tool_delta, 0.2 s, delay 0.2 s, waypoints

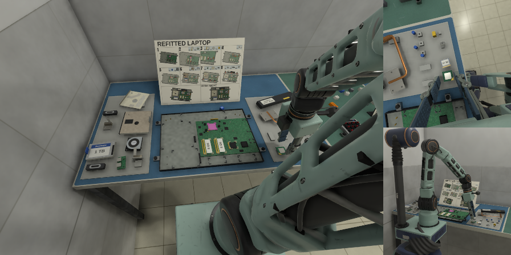R 344 487 305, 24 97 3, 15 -1 -99, 43. Base. Head -6 52. Camera 1399, 0 79 62, 100 0 0

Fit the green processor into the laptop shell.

R505502515499501506499 B500500500 E502498
